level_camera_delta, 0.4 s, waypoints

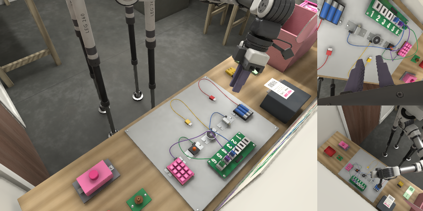R 243 460 436, -23 92 -31, -5 -33 -94, 23. Base. Camera 632, 1 79 61, 100 -2 0

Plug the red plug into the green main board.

R468527584497530458500
